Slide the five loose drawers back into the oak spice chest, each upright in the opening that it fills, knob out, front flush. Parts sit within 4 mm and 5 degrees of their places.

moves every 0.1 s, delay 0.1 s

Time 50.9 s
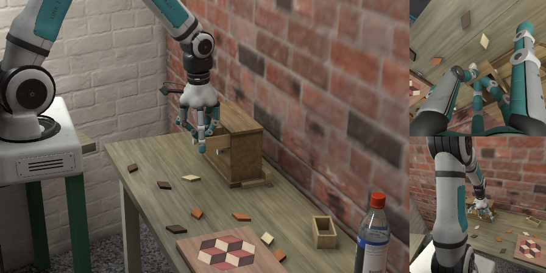C524 R499674650503600503594496535005t500489645i597469642m506509646r494509646l410471645e436541609

R515499504
R509498502
hold
hold
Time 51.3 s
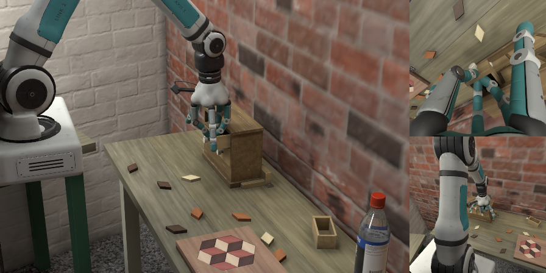C524 R504674652503600503594496535005t500489645i597469642m506509646r494509646l410471645e438542610

R499499499
Rt500516490m491486490r509486490
R500500499t500506497i501500500m497495497r503495497
R501499499t500499500m500501500r500501500
hold
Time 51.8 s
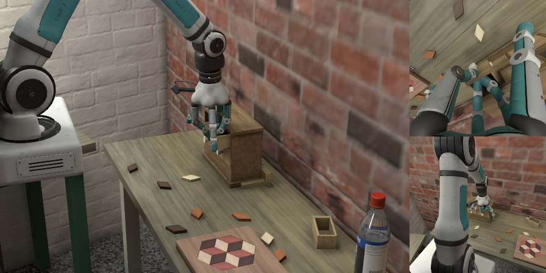C524 R504674652503600503594496535007t500488646i598469642m507509646r494509646l410471645e439542611

Rt500500499m500501499r500501499
R498496499t500500499i499500501m500500499r500500499
R496492498500500499500i500500501l498500499
R494491497501500497500
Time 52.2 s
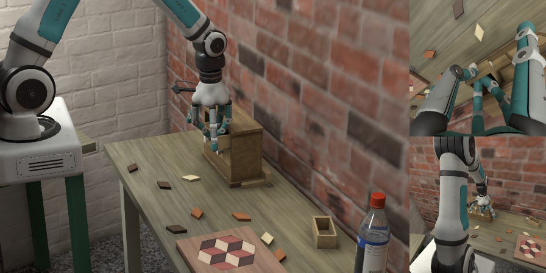C524 R504673652503600503594496535011t500487645i598469641m507511646r493511646l410471645e437542610

R491492496502500496500t500501500i501500500
R483495493502500494500i502499499l498499499
R475501491502500493500i507497495m501501500r499500500l489496493
R473507490502500493500t500499501i507497495r499501501l487495492
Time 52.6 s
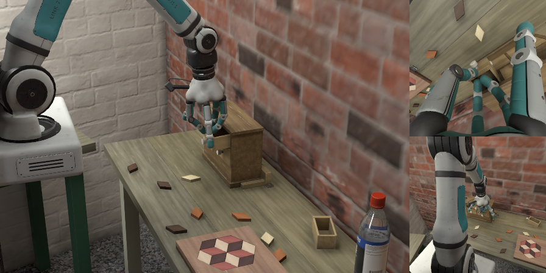C524 R499671650511599505593488535010t500488645i599468641m507511646r493511646l408470644e429537606

R477511491503500493500t500498501i511496491l487496492
R485514494503500494500i508497493l489496492
R492515497502500495500i507498494m500500501l491497493
R499513499501500497500l493498494
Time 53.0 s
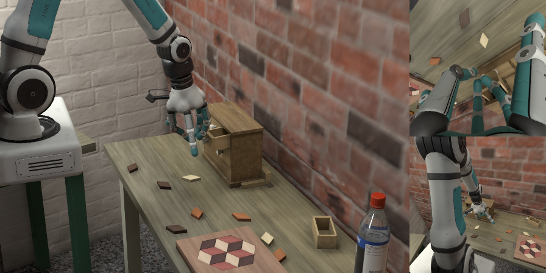C524 R491676648520598509591478534013t500486646i608465634m508512646r492512647l393465634e426536605

R504509500501500498500
R510502502500501498500i504499496
R513498503500501498500
R513497504
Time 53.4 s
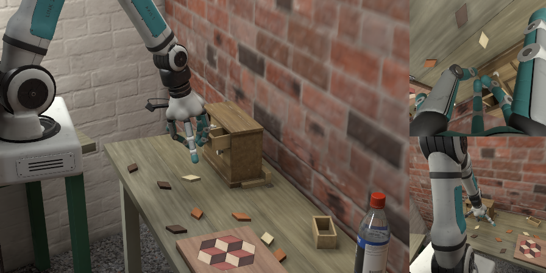C524 R494679649524597509591475533013t500486646i610464632m508511647r491511647l388464630e429537607

R513497504
R512498504i502499498
R512499504
R512499503
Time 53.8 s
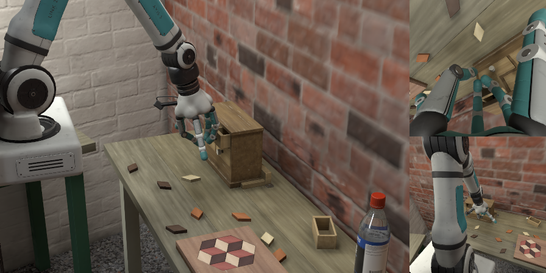C524 R499679651524597509591474533013t500486646i609465633m508511647r491511647l388464630e432539609

R512499503i504499496
R509499503
R506499502
Ri502499498
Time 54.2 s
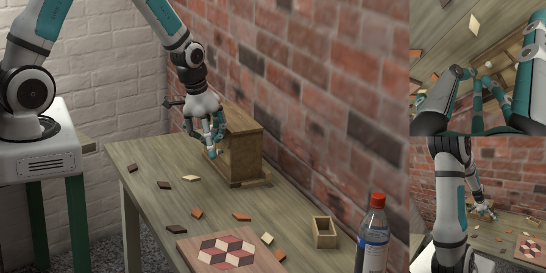C524 R504679653524597509591474533013t500486646i610465632m508511647r491511647l388464630e434540610

R501499499
hold
Ri504499496
R498499498t500499500m501501500r499501500
R491497495
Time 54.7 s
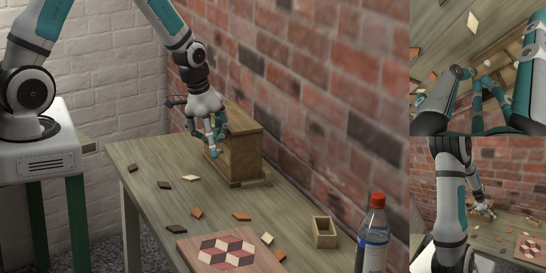C524 R505679653524597509591474533013t500486646i610464632m508511647r491512647l388464630e435540610

R486496489
R493496474500500501500
R506499459499501501500
R524504452498503501500
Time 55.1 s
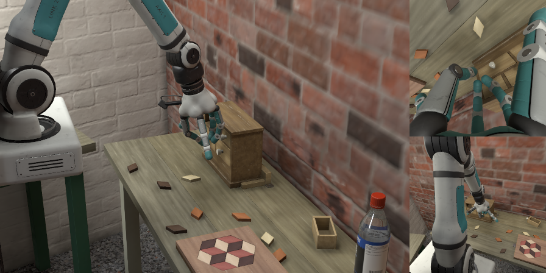C524 R502678645524597509591475533015t500485646i610465632m509512647r491512647l388464630e432538605

R537508451497505502500
R545510452497505503500
R547510454498505503500
R548511454498506503500
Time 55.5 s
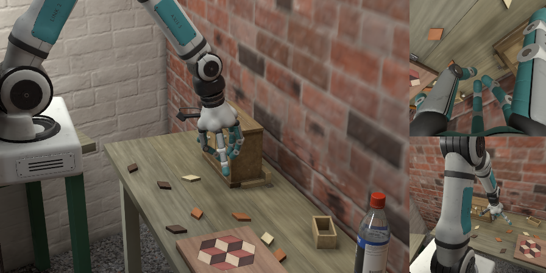C524 R518681625520598505594479528015t500485646i610465632m509512647r491512647l387464630e445543600

R548511455498506503500
R548512455499507504500
R549512456499508505500
R549513456500510505500
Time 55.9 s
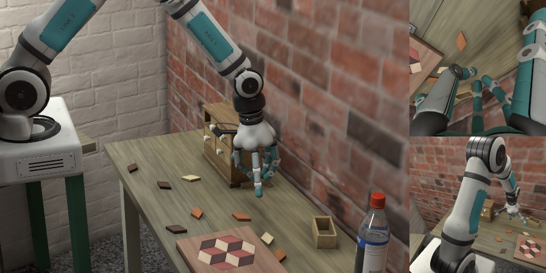C524 R539687606514599501597486519015t500485646i610465632m509512647r491513647l387464630e461555594

R548513457500510505500
R544512461500510505500
R538510467500509505500
R527507476500508504500
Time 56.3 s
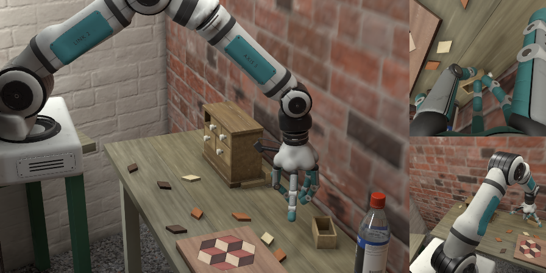C524 R559693589505600500600495505015t500485646i610465632m509512647r491513647l387464630e475571587

R517504485500506504500
R508501493
hold
R499499500500500500500
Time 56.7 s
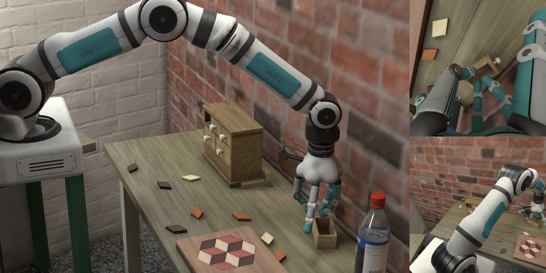C524 R566694583500600500600500498015t500485646i610465632m509512647r491513647l387464630e478578585

hold
hold
hold
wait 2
R500499501
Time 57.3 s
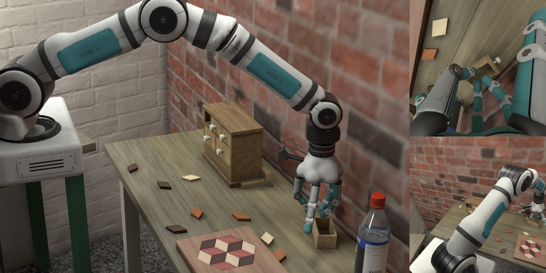C524 R566694583500600500600500498015t500485646i610465632m509512647r491513647l387464630e479578585

hold
hold
hold
R499505499
R499512499
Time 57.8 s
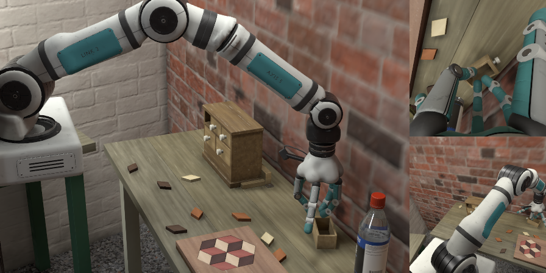C524 R566695583500600500600500498015t500485646i610465632m509512647r491513647l387464630e479579585

R499517499
R499517500t500501500i503499497m498498500r501498500
R498515500t500505500m497496500r503496500
R499511500m497496500
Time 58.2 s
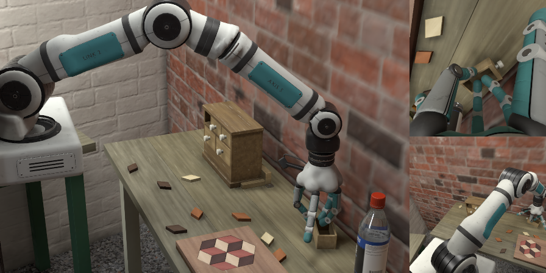C524 R566702583500600500600500498014t500485646i610465632m509512647r491512647l387464630e481583585

R499507500t500505500m496495499r504495499
Rt500505500m496495500r504495499
Rt500499500m495494502r504495501
Rt500504497m496496497r504496497
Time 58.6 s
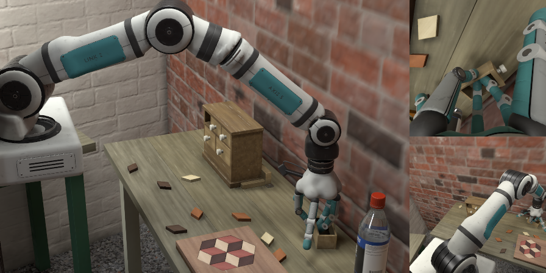C524 R566705583500600500600500498005t500490647i610465632m506508648r493508648l387464630e481584585

Rt500514491i500499500m491489489r509490491l502501502
Rt500523484i497501502m486483481r513484484l505502505
R499498499500498499500t500524483i494502505m485481481r514482483l507502506
R498498499500493499500i493502505l507502506
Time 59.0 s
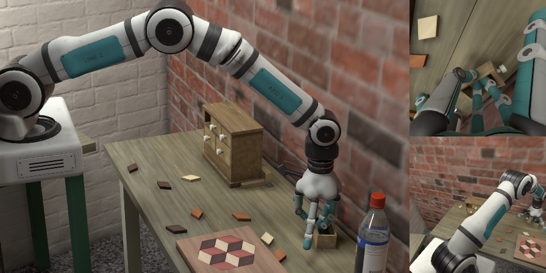C524 R566705583500600500600500498001t500492645i608465633m506507647r494507646l390465632e481584585

R498498498500486500500i494502505r514481484l506502505
R498499497500479500500i494502504l506502505
R497499497500475500500i494502504
R497499497500474500500
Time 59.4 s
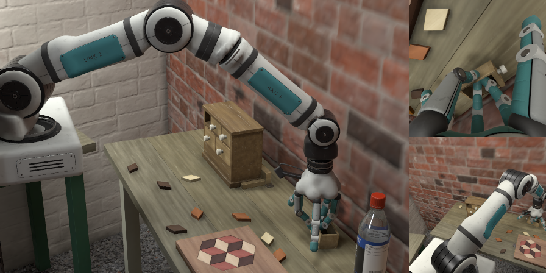C524 R565705582500600500598500522001t500492645i601467639m506507647r494507646l397467638e481583584

R497498497499473500500i495502503l502500501
R496499496499473500500i495502503
R496499497500473500500
R496499497500473500500i496501502l503501502
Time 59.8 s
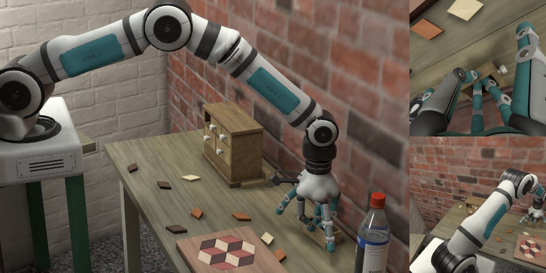C524 R564705581500600500581500558001t500492645i595469643m506507647r494507646l400467640e480582584

R497498497500474500500
R497498497500478500500
R498499497500483500500t500517489m489485488r511486488
R498499498500491500500t500506497m496495497r504495497l499500499
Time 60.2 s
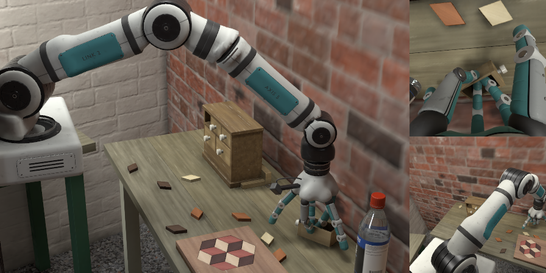C524 R563704580500600500556500583001t500492645i592470644m506507647r494507646l403468642e480582583

Rt500499500i501500500m500501500r499500500
hold
Rt500499499m500500499r500500499
Rm500500499r500500499
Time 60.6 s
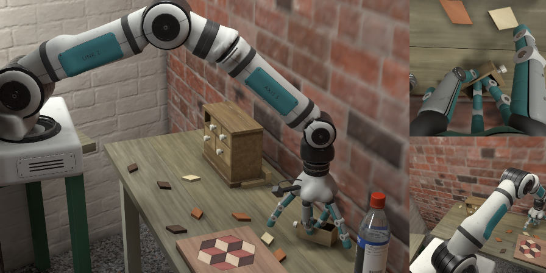C524 R563705579500600500551500586006t500490646i593470644m507509648r493508647l402468641e480582583

Rt500498499m501502499r499502499
Rt500495500i506498496m503504499r498504500l495498497
Rt500493501i513496491m502504499l490497493
Rt500496501i514495490l489497492
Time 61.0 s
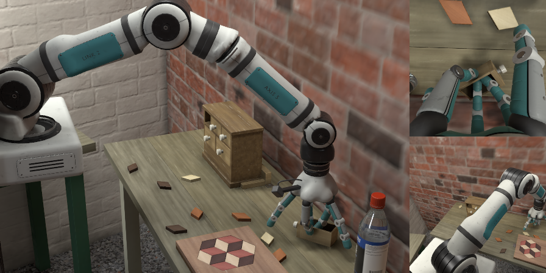C524 R563705579500600500552500586011t500487645i595469642m508511647r492511646l399467639e480582583

Rt500499501i511496491l492497493
Ri509497493l496499496
R499498500i506498495l496499496
R499497500i504499496
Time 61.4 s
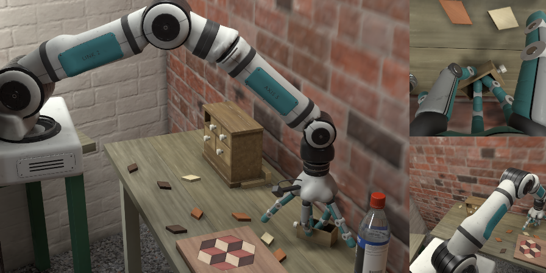C524 R563704579500600500552500586016t500484646i610464632m509513647r491512647l392465634e480582583

R499496500l498499498
R499491500i501500499l498499498
R499486500i504499496
R500483500i504499496
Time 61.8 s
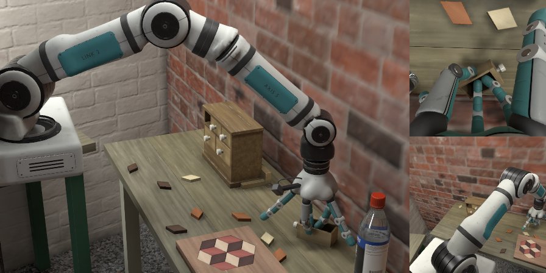C524 R563702579500600500552500586016t500484646i609465632m509513647r491512647l393465634e479579583

R500483500
R500488500i502499498
R499495500
hold
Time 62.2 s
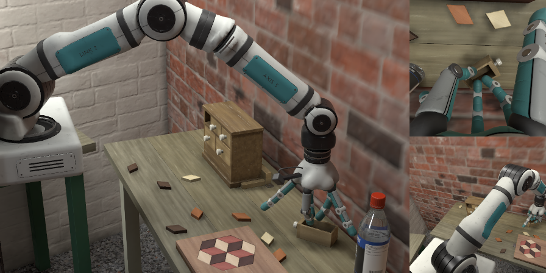C524 R563697580500600500552500586016t500484646i610464632m509513647r491512647l393465634e478577583

Ri504499496
R499499500500501500500i503499497
R498499501500508500500i503499497
R498498502500517500500i503499497
R497497504500528500500
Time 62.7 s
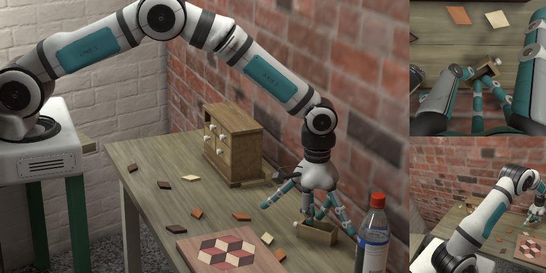C524 R563697580500600500558500581016t500484646i611464631m509513647r491512647l393465634e478577583

R496497507500536500500
R495497508501542500500
R495496508501546500500
R495496508501548500500
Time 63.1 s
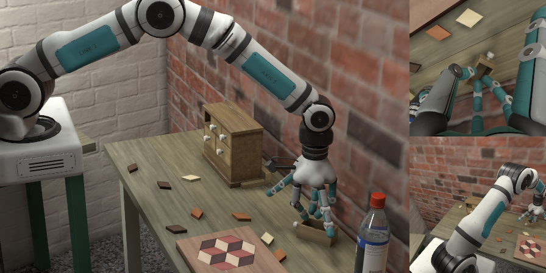C524 R561696583500600500592500538016t500484646i611464631m509513647r491512647l393465634e477575585

R495496508501547500500
R495497507501543500500
R496497507500538500500
R496498505499531500500
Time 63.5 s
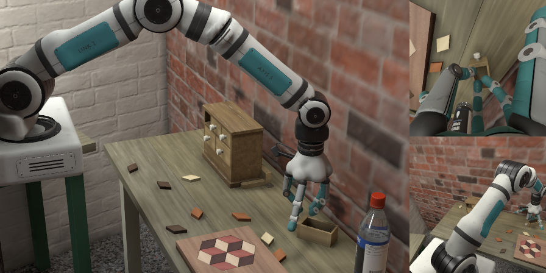C524 R560694586500600501596500473016t500484646i611464631m509513647r491512647l393465634e476573586

R497498503499523500500
R498498501500513500500
hold
R500499500
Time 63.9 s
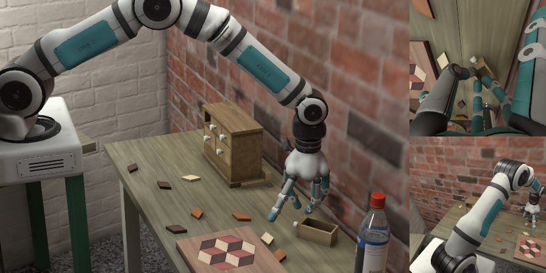C524 R559694587500600500584500447016t500484646i611464631m509513647r491512647l393465634e475572587

hold
R499500500
R499505500
R499511499
